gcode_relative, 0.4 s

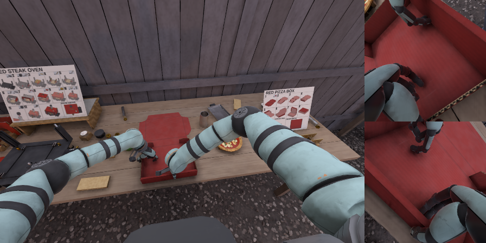R 375 -14 25, -33 0 -94, 94 2 -33, 23, tips 13 25 104, 18 60 105, 4 61 104. L 470 126 22, -6 38 -92, -15 91 38, 40, tips 12 -3 98, 13 -76 98, 5 -37 63. Base. Head -8 44. Camera 80 -11 696, 70 -10 -71, -14 -99 0

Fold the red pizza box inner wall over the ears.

T1 G91 G1 X-2.3 Y0.3 Z-1.2 A0.0 B0.0 C0.0 S7.1
T2 G91 G1 X0.0 Y0.0 Z0.0 A0.0 B0.0 C0.0 S44.6
T2 M100 (index) 0.2 1.1 0.5
